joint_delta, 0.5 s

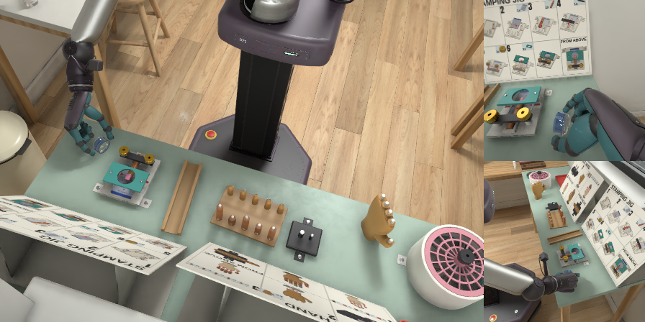R joints 101 91 51 84 -6 32 -51, 407 -326 26, 21 62 -75, 95 -32 0, 31, tips 15 15 124, 15 79 125, 6 44 74, -10 40 66, -21 39 60. Torso joints 745. Base. Camera 909 142 942, -53 -10 -84, -29 95 7

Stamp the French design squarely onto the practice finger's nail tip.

R420354417657453228527501t500500500i500500500m500500500r500500500l501500499
